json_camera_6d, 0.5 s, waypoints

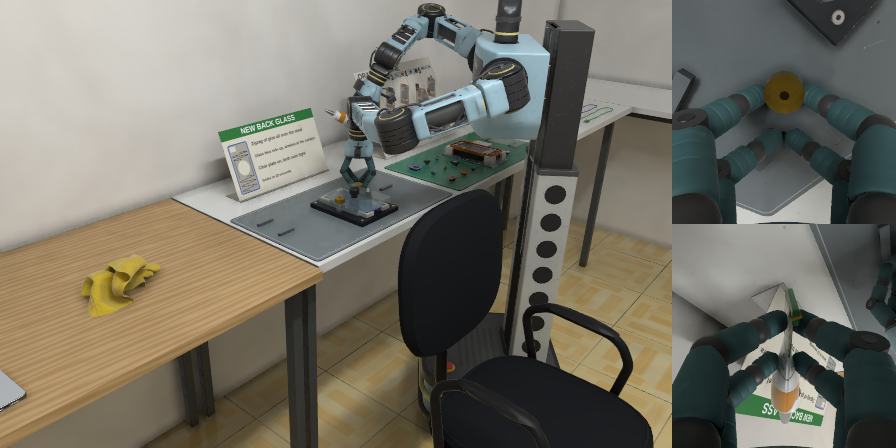R 55 -317 1926, -46 84 28, 29 44 -85, 0, tips 18 -4 129, 19 10 129, -19 13 129, -19 -11 130. L 66 -126 1841, 0 90 43, -100 -4 8, 22, tips 19 19 131, 19 -19 131, -19 -9 128, -19 9 128. Base. Camera 685, 0 -90 -43
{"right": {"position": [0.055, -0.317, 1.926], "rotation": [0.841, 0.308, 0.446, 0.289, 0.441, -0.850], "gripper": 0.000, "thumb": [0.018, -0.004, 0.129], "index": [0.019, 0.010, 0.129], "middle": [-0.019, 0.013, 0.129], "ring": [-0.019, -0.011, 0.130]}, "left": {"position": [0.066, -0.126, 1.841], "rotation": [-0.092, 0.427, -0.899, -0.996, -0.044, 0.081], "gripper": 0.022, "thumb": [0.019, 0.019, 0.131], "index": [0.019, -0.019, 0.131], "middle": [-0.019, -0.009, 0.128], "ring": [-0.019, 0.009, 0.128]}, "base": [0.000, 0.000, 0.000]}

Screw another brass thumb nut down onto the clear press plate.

{"right": {"position": [0.055, -0.317, 1.926], "rotation": [0.840, 0.308, 0.446, 0.289, 0.442, -0.849], "gripper": 0.000, "thumb": [0.018, 0.006, 0.124], "index": [0.020, -0.006, 0.122], "middle": [-0.018, -0.006, 0.120], "ring": [-0.018, 0.007, 0.121]}, "left": {"position": [0.066, -0.173, 1.813], "rotation": [0.096, 0.427, -0.899, -0.995, 0.037, -0.089], "gripper": 0.008, "thumb": [0.019, 0.015, 0.130], "index": [0.019, -0.013, 0.129], "middle": [-0.019, -0.013, 0.130], "ring": [-0.019, 0.013, 0.130]}, "base": [0.000, 0.000, 0.000]}
